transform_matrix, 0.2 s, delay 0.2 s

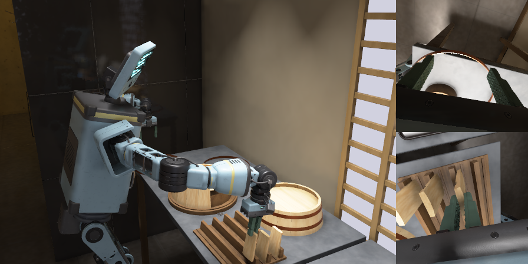R 357 -662 135, -18 0 -98, -98 -2 18, 10. L 372 500 131, 0 -2 -100, 100 2 0, 88. Base. Camera -301 -1572 884, 42 85 -32, 89 -45 -1
right matrix: 0.017 -0.984 -0.180 0.357 -1.000 -0.017 -0.002 -0.662 -0.001 0.180 -0.984 0.135; gripper: 0.010
left matrix: -0.018 1.000 -0.003 0.372 1.000 0.018 -0.017 0.500 -0.017 -0.004 -1.000 0.131; gripper: 0.088
base: 0.000 0.000 0.000

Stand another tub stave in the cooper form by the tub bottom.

right matrix: 0.167 -0.971 -0.173 0.369 -0.986 -0.165 -0.028 -0.635 -0.001 0.176 -0.984 0.233; gripper: 0.000
left matrix: -0.019 1.000 -0.003 0.372 1.000 0.018 -0.017 0.500 -0.017 -0.003 -1.000 0.131
